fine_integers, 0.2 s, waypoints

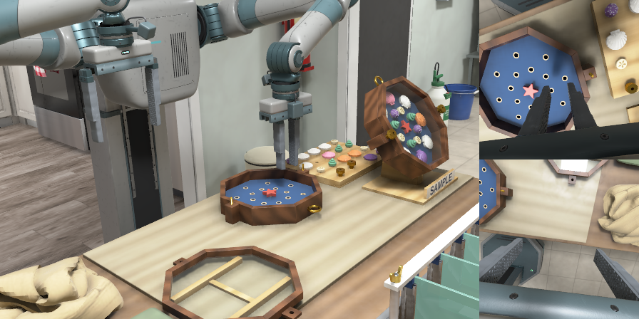R 463 -380 266, 0 0 -100, 0 -100 0, 128. L 555 7 95, 0 0 -100, 18 98 0, 30. Base. Camera 1359 -962 566, -66 66 -34, 72 69 -5
46306,-38040,26605,-31406,7,28,12800,55456,737,9547,2769,31264,32,3027,0,0,0

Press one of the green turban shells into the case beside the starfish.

46315,-38031,26601,-31412,7,44,12800,55557,7876,9660,6024,30812,34,3027,-4,-16,0
